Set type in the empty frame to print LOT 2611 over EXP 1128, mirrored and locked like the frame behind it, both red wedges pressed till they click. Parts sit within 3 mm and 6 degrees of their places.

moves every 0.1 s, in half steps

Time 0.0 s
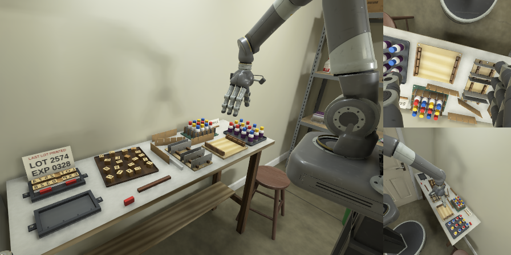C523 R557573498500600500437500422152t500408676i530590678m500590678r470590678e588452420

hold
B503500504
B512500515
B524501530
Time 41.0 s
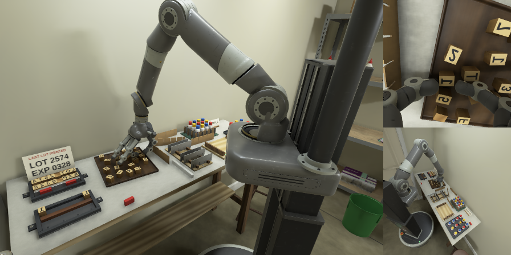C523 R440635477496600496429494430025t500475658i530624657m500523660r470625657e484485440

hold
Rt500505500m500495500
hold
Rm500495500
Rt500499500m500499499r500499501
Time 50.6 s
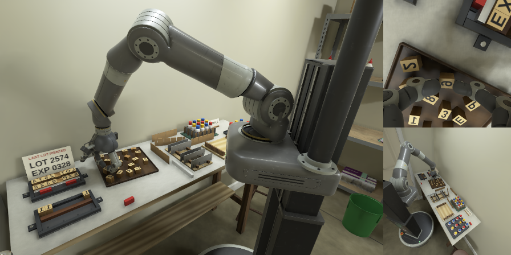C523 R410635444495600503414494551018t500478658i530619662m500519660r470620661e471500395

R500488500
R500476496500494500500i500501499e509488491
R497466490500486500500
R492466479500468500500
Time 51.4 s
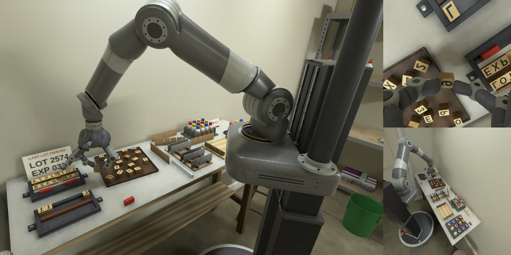C523 R406625432494600500401494488018t500478658i530617664m500519660r470621661e475491396

R477494442500414500500
R477498442500414500500
R476498441500414500500
R479498441500414500500
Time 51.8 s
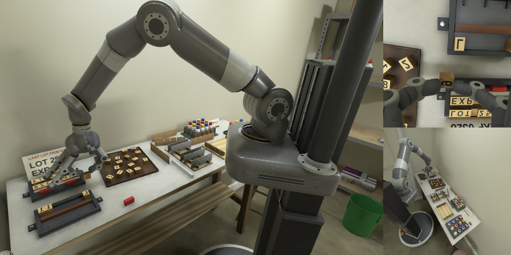C523 R400624419496600497429495429018t500478658i530617664m500519660r470621661e475491399

R478500440500414500500
R477500442500414500500e489514505
R476500441498414501500e487518504
R478502440498414501500e487520504
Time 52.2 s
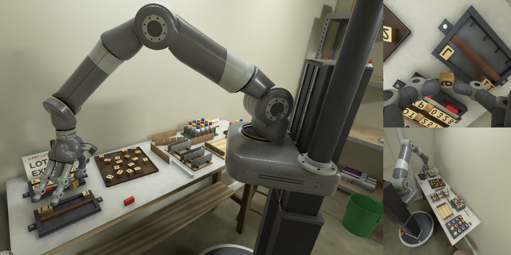C523 R395624405499600494488494401018t500478658i530617664m500519660r470621661e473493401

R477506442500414500500
R477510442500416500500
R479514443500418500500
R482512453500432500500
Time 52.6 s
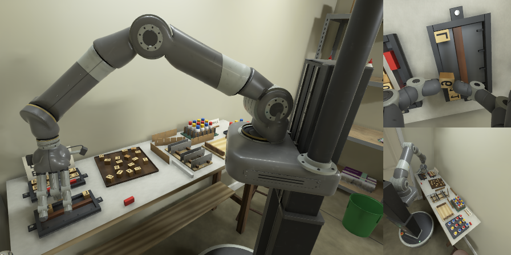C523 R391626394502600495544495410018t500478658i530617664m500519660r470621661e470500401

R487508468498454501500
R494506483498474501500
R497502495
R499500498500498500500
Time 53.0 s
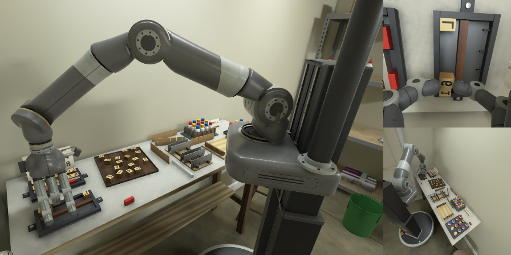C523 R389628390503600495564494423018t500478658i530617664m500519660r470621661e468503401

hold
hold
R503512501495500507500
R504526500490500511500
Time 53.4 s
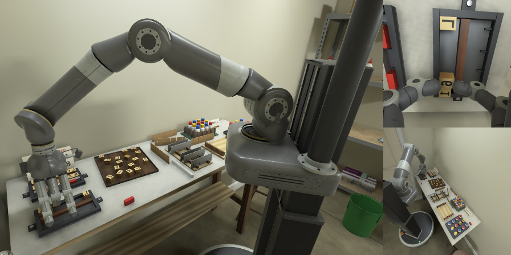C523 R389630390500600493564494424018t500478658i530617664m500519660r470621661e468503402

R505528502490500511500
R503524501493500508500
R498516501
R493508499499500503500
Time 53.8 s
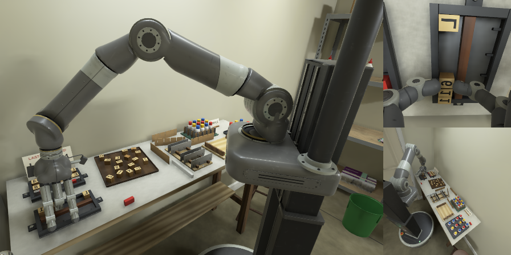C523 R389634390496599489565494424018t500478658i530617664m500519660r470621661e468503406

hold
R496500500
hold
Rr500499500
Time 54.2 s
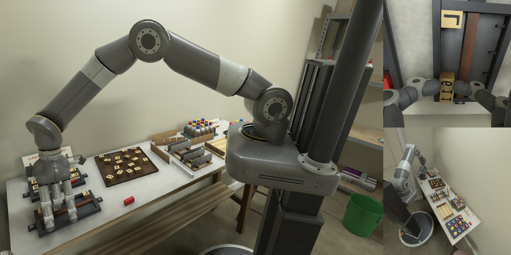C523 R388634390495599489565495424018t500478658i530617664m500519660r470620661e468503406

Rt500502499
hold
Rt500501499i500502498r500498502
Rt500501500i500501499m500499500r500499501
